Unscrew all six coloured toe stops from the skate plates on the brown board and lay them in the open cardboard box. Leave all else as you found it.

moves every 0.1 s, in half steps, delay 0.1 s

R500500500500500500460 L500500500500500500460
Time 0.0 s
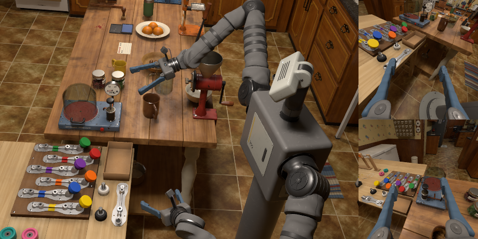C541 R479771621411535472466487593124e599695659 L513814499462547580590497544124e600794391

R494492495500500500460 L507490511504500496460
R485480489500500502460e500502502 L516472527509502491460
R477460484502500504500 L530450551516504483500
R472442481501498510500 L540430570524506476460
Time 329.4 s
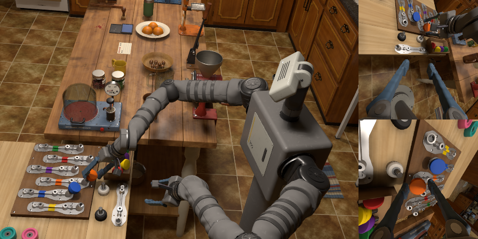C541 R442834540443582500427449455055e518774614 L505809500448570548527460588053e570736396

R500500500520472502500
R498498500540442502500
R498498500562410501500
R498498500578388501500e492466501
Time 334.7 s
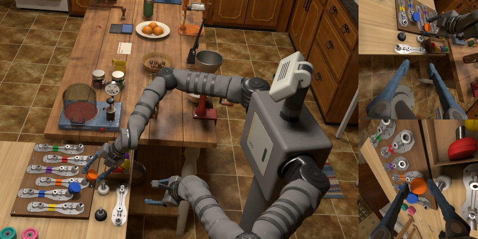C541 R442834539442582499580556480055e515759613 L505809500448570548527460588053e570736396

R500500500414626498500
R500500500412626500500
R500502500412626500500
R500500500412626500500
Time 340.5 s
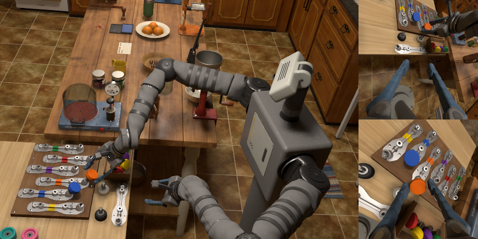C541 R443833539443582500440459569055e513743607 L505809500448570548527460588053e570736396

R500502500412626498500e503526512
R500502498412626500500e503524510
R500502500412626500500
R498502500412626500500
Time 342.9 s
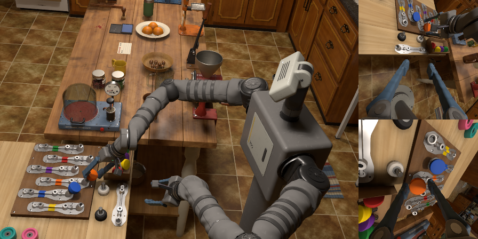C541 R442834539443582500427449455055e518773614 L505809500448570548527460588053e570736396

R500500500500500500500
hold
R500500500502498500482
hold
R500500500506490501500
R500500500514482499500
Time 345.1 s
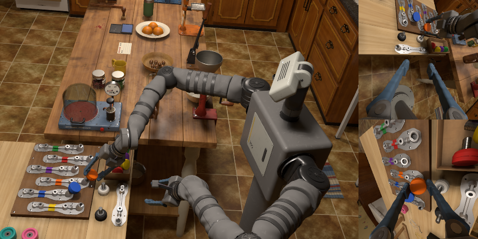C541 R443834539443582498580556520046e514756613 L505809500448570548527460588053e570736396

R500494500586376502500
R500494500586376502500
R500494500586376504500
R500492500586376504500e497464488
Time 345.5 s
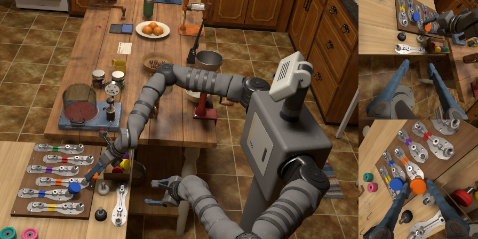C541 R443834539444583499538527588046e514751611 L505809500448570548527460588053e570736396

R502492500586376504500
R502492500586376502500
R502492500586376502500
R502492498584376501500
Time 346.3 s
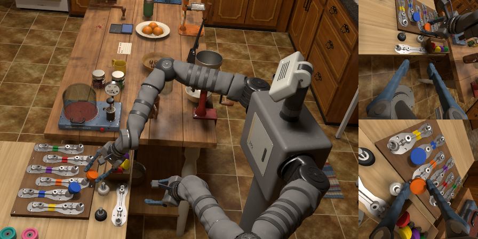C541 R443834540443582500422445530046e513742607 L505809500448570548527460588053e570736396

hold
hold
hold
hold
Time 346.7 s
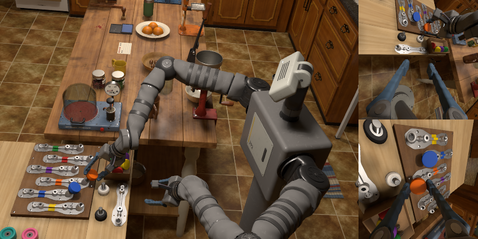C541 R443834540443582500418443496046e512740606 L505809500448570548527460588053e570736396

R502492498498502500510
R502492498492512499509e500492498
R502492498468546499500e502500504
R502494498442584499500e501510508
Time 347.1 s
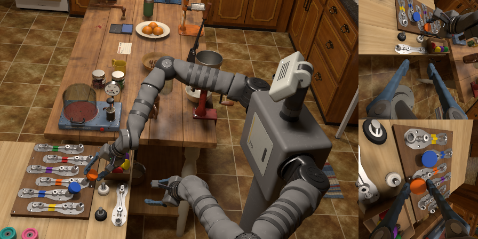C541 R443833540443582500418443500049e512740606 L505809500448570548527460588053e570736396

R504504502422612497500e501524514
R500508504414622498500e501530514
R500504502414624498500
R500504502412626498500
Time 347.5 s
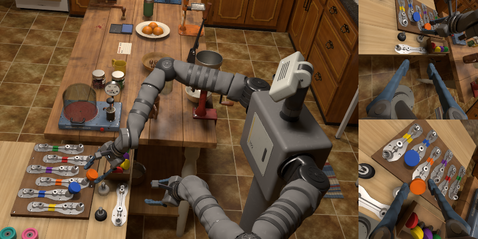C541 R443833539443582500440459569055e513742607 L505809500448570548527460588053e570736396

R500502502412626498500
R500504500412626500500
R500502500414626500500
R500502500412626498500
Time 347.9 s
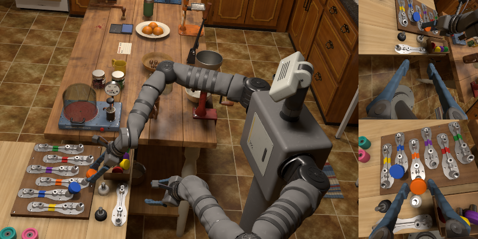C541 R443833539443582499507506600055e513748610 L505809500448570548527460588053e570736396

R498502500412626498500e503526508
R498502500412626498500
R498502500414626500500
R500500500414626500500
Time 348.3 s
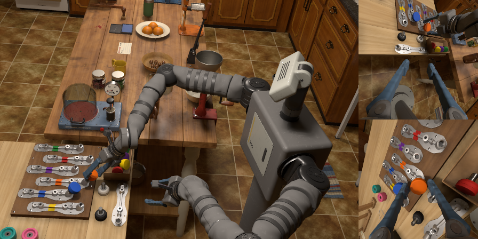C541 R443833539443582499568548555055e514753612 L505809500448570548527460588053e570736396

R500500500412626500500
R500500500412624500500e505528508
R500500500412624498500
R500500500412624498500
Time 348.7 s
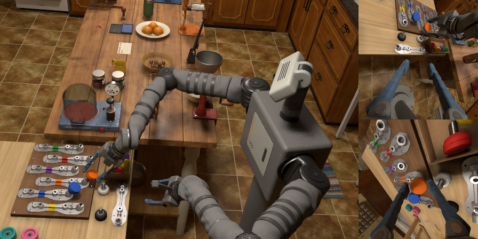C541 R443833539442582499578555469055e515758613 L505809500448570548527460588053e570736396

R500500500412626498500
R500502500412626498500
R500500500412626500500e506530501
R500500502412626500500e506528501
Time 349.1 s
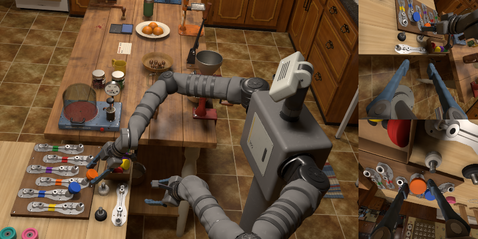C541 R443833539442582499529520406055e516764614 L505809500448570548527460588053e570736396

R498500500412626500500
R500502500412626498500
R500500500412624498500
R500500500418618499500e508530499
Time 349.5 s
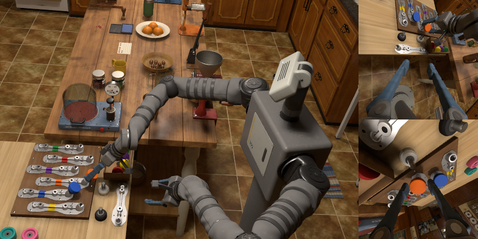C541 R443833539442582500458470414055e517769614 L505809500448570548527460588053e570736396

R500500500442584501500
R500500500468546501500
hold
hold
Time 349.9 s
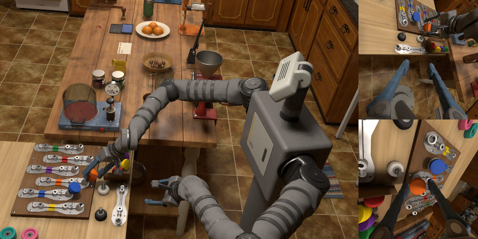C541 R443833539442582500427449454055e518773614 L505809500448570548527460588053e570736396

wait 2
R500500500502498500482
R500500500504494500500
R500500500510486499500
R500500500520472500500
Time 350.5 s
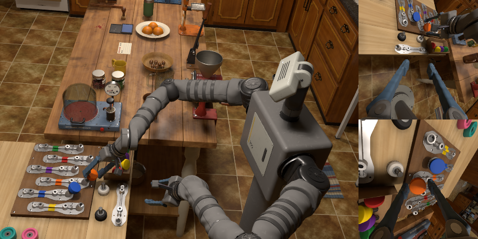C541 R443833540442582500427449454052e518773614 L505809500448570548527460588053e570736396

R498498498542442500500
R498498498562410501500
R498498498578388501500e492466501
R498498498584380501500e490462499
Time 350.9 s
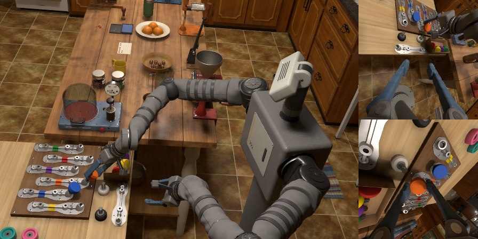C541 R443833540442582500445461426046e518772614 L505809500448570548527460588053e570736396

R500498500586378502500e490462499
R500498500586376502500e492464499
R500498500586376502500
R500498500586376502500
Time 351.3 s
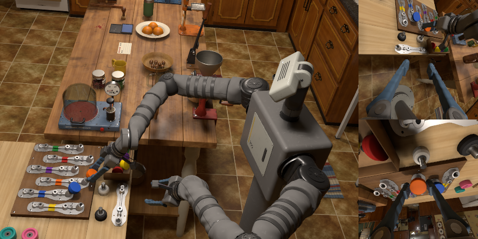C541 R443833539442582499510506401046e516765614 L505809500448570548527460588053e570736396

R500498500586376502500
R500498500586376502500
R500498500586378502500e494464495
R500496500586378502500
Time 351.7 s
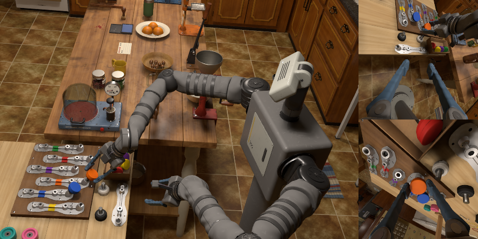C541 R443833539443582499569548446046e515761614 L505809500448570548527460588053e570736396

R500496500586376502500
R500496500586376502500
R500494502586376502500
R500494502586376502500e495464492
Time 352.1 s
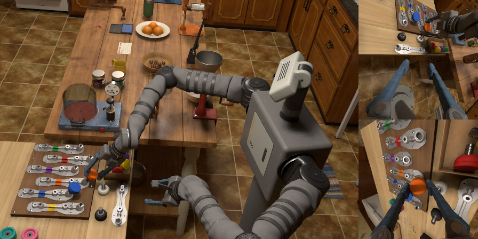C541 R443833539443582499578554531046e514755613 L505809500448570548527460588053e570736396

R500494500586376502500e495464490
R500494500586376504500e495464490
R500492500586376504500
R500492500586376504500
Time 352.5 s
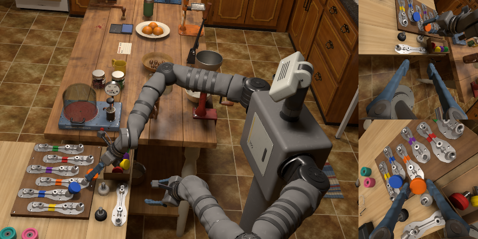C541 R443834539444583499530521593046e513750611 L505809500448570548527460588053e570736396

R500492500584376503500
R502492500584376501500
R502492498584376501500
R502492498584376501500
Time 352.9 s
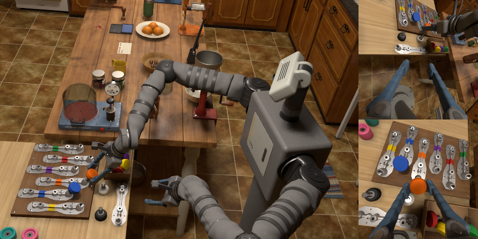C541 R443833540444583500460473588046e513745609 L505809500448570548527460588053e570736396

R502492498584376501500e499466488
R502492498580382501500
R502492498558416501500
R502492498532454501500
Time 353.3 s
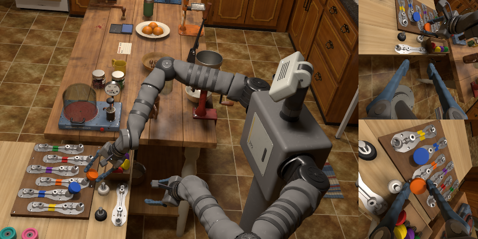C541 R443833540443582500420444520046e513741606 L505809500448570548527460588053e570736396

hold
hold
hold
hold
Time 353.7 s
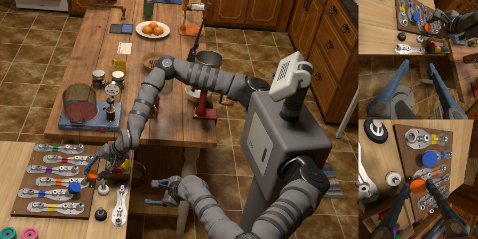C541 R443833540443582500418443496046e512739605 L505809500448570548527460588053e570736396

R502492498496504500510
R502492498490512499509
R502494498466546499500
R502494498442584499500
R502496498422612499500
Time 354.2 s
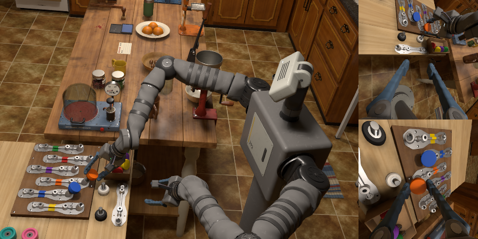C541 R443833540443582500418443505049e513740606 L505809500448570548527460588053e570736396

R502506502414622498500
R500504502412624498500
R500504502412624498500e503526514
R500504500412626498500
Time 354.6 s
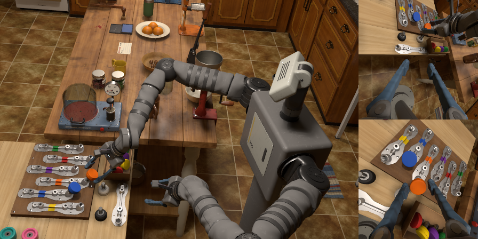C541 R443832539443582500447464577055e513744609 L505809500448570548527460588053e570736396

R498502500412626498500
R500502502412626498500
R500502502412626498500
R500502500414626498500
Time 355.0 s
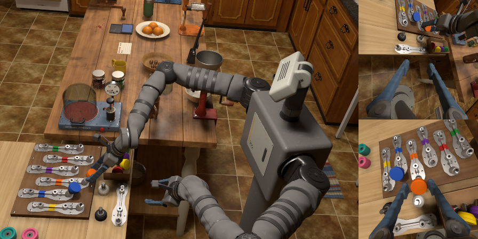C541 R443833539443582499516512598055e513749611 L505809500448570548527460588053e570736396

R498502498414626500500e503528506
R498502500414626500500e503526506
R498502500412626500500e505526508
R500502502412626498500
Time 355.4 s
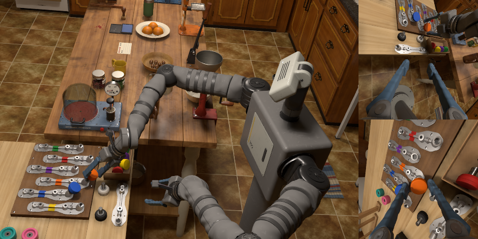C541 R443833539443582499573551545055e514754612 L505809500448570548527460588053e570736396

R500500500412624498500
R500500500412624498500
R500500500412626500500
R500500500412626500500e506530503
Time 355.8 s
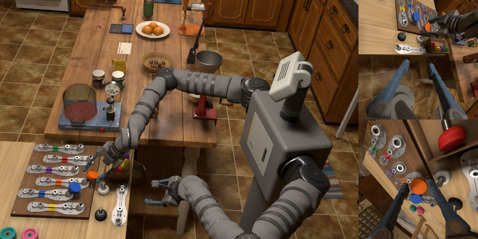C541 R443833539443582498575552459055e515759614 L505809500448570548527460588053e570736396

R500500500412626500500e506528503
R500500500412626498500e506528501
R500500500412626498500e506532501
R500500500412626498500e506532501
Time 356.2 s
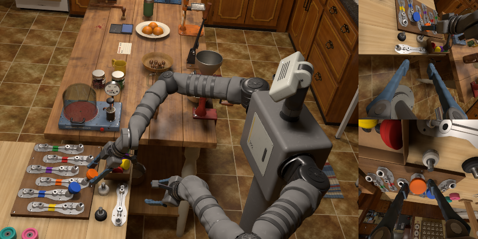C541 R443833539442581499520513403055e516765614 L505809500448570548527460588053e570736396

R500500500414626500500e508534499
R500500500412624500500e508534499
R500502500418618499500e508532499
R500500500440584499500
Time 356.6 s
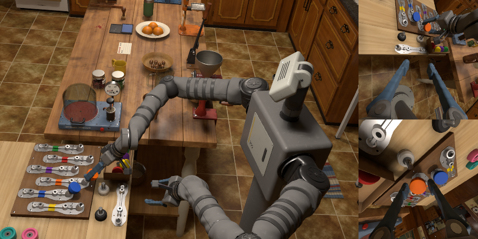C541 R443833539442582500451465420055e517770614 L505809500448570548527460588053e570736396

R500500500468546501500
hold
hold
R500500500500500500500
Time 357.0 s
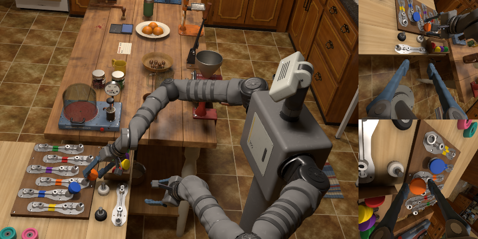C541 R443833539442582500427448455055e518773614 L505809500448570548527460588053e570736396

R500500500
hold
R498498500500498500482
R500500500502498500500
R500500500506492501500
R500500500514482499500
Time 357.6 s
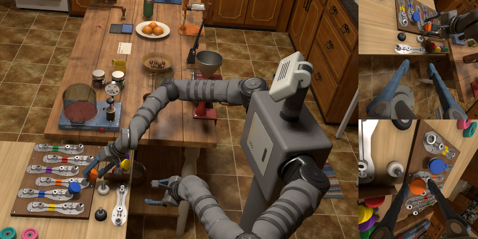C541 R443833540442582500427449455055e518773614 L505809500448570548527460588053e570736396

R500500500530458501500
R498498500552424501500
R498498500572398500500
R498498500582384501500e492464501
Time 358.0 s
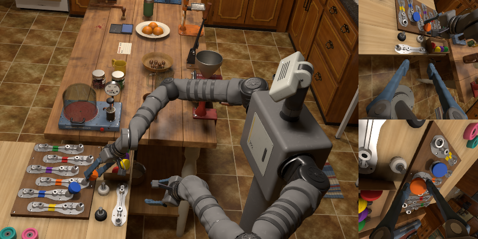C541 R443833540443582500439457433046e518772614 L505809500448570548527460588053e570736396

R498498500584378501500e492462501
R498498500586376502500e492462501
R498498500586376502500e494466499
R500498500586376502500e494466499
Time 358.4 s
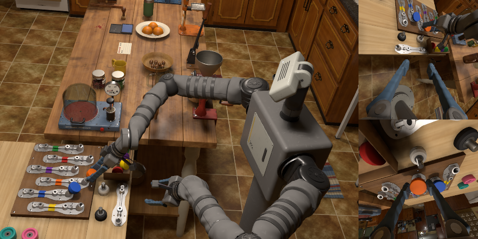C541 R443833540442582500501500400046e516766614 L505809500448570548527460588053e570736396

R500498500586376502500e494466499
R500498500586376502500
R500496500586376502500
R500496500586376502500
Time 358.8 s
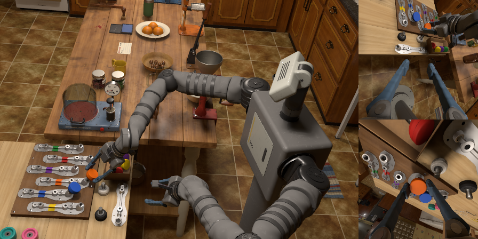C541 R443833539442582499564544437046e515761614 L505809500448570548527460588053e570736396

R500496500586376502500
R500496500586376502500e495464493
R500494500586376502500
R500494500586378502500
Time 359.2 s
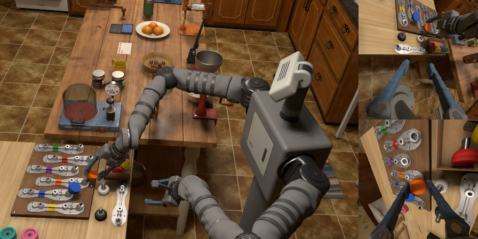C541 R443833539443582499580556520046e514756613 L505809500448570548527460588053e570736396

R500494500586378502500
R500494500586378502500
R502492500586376502500
R502492500586376502500
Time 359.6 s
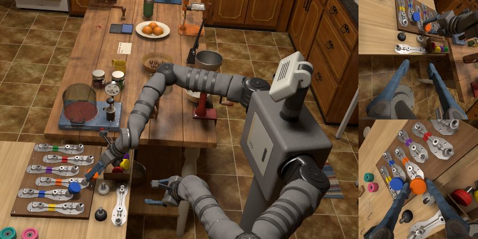C541 R443833539443582499538528588046e514751611 L505809500448570548527460588053e570736396

R502492500586376502500e497464488
R502492500586376502500e497462486
R502492500586376502500
R502492500586376502500
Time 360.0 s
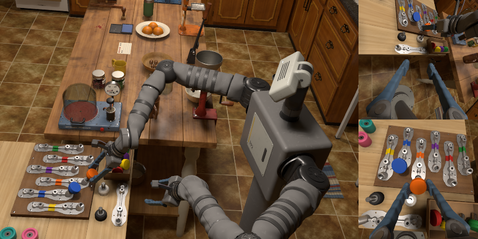C541 R443833540443582500468479593046e513746609 L505809500448570548527460588053e570736396

R502492498586376502500
R502492498586376502500
R502492498570398502500
R502492498544436502500
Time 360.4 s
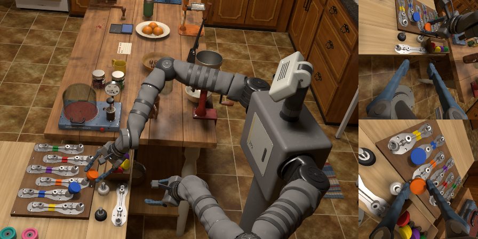C541 R443833540443582500421446529046e513741607 L505809500448570548527460588053e570736396

hold
hold
hold
hold
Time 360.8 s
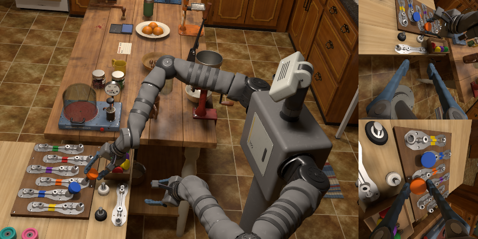C541 R443832539442582500418442496046e513739606 L505809500448570548527460588053e570736396

hold
hold
R512486505
R523472510500504498500
R535466531497528490500
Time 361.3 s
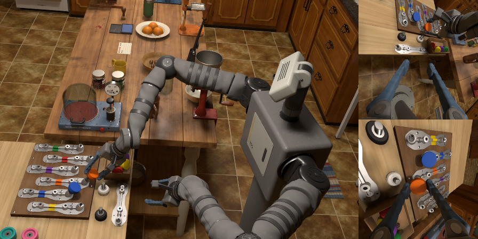C541 R444832540442582500418443496046e513739607 L505809500448570548527460588053e570736396

R539470554494556481500e506456499
R536482567492580477500e501468488
R532490571494590477500e498486482
R528496571498596480500
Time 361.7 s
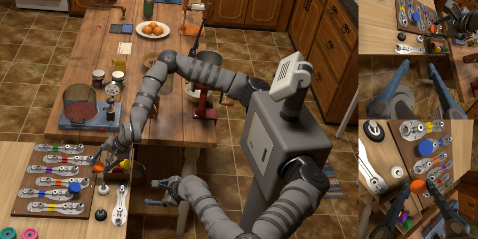C541 R450827547450586510416449519046e514733608 L505809500448570548527460588053e570736396

R526500567501598484500
R526498565505598488500e490500453
R526498565511598493500e490510455
R526500569514596497500e489522461
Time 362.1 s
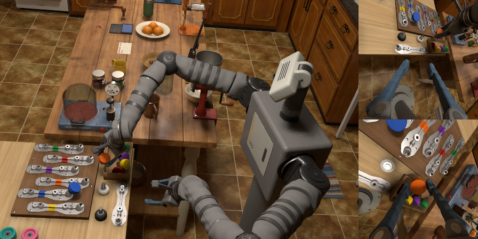C541 R454826558471590532434457562046e513732602 L505809500448570548527460588053e570736396

R526500569518592502500e491520461
R524498564520578504500e492520473
R519498554518558504500e495520484
R513498533512534503500
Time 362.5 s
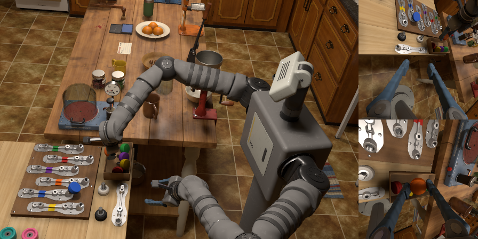C541 R458826570493587549474451583046e511735597 L505809500448570548527460588053e570736396

R507500517
R502500504502506500500
R500500502
hold
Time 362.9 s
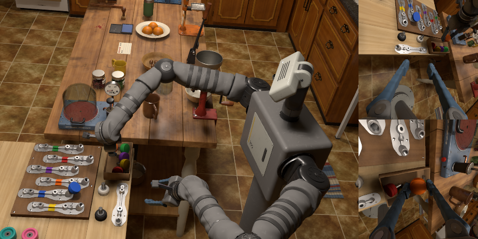C541 R460826574500584554487447584046e511737596 L505809500448570548527460588053e570736396

hold
R500510500
R500522500500502502500
R500536500
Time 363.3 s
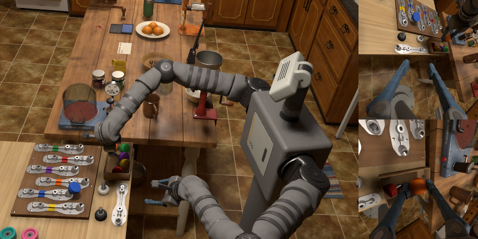C541 R460827574500584554487447584046e511737596 L505809500448570548527460588053e570736396

R500542500498502502500
R500548500
R500548500
R498544500
